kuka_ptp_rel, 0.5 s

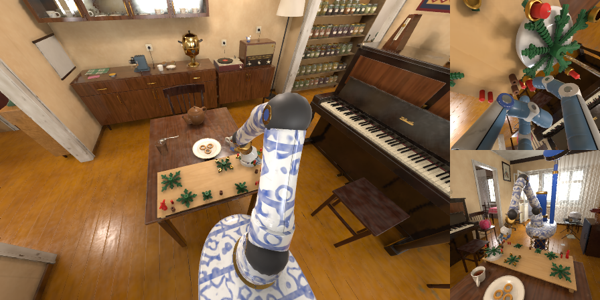R joints 29 29 19 120 -60 37 114, 470 -185 116, 10 -41 -91, 22 -88 42, 34, tips 0 29 103, 20 11 147, -20 11 147. Torso joints 514. Base. Head -18 47. Camera 16 126 778, 65 -21 -73, -31 -95 0

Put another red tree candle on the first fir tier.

PTP_REL {A1 0.43, A2 -6.30, A3 -1.07, A4 11.07, A5 0.57, A6 0.06, A7 12.81}
GRIP(33.3)
